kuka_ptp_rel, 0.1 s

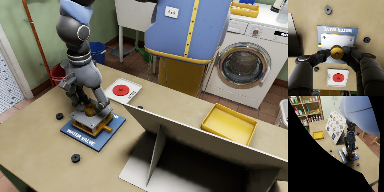R joints 124 31 -122 111 -68 22 -97, 723 -156 96, -1 0 -100, -13 -99 0, 30, tips 0 -26 176, 15 27 178, -15 26 177. Torso joints 581. Camera 1090 160 552, -71 -25 -66, -36 93 3

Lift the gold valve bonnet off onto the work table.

PTP_REL {A1 0.35, A2 0.01, A3 0.20, A4 -0.12, A5 -0.32, A6 0.44, A7 -0.14}
GRIP(14.5)
